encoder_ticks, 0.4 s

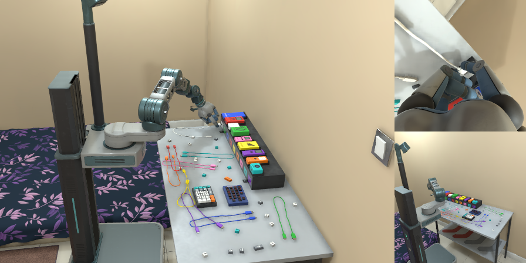R joints 1 -71 66 65 34 27 40, 572 460 39, 56 8 -83, 82 13 56, 0, tips 0 21 128, 14 0 161, 0 -19 96, -15 0 161. Torso joints 586. Base. Camera 321 -1707 1115, 6 89 -46, 100 -6 2
2057,1237,2804,2789,2433,2350,2507,0,0,21,128,14,0,161,0,-19,96,-15,0,161,586,0,0,2048

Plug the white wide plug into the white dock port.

2036,1310,2790,2749,2360,2441,2480,0,0,27,122,-4,0,151,0,-23,98,4,0,151,586,0,0,2048
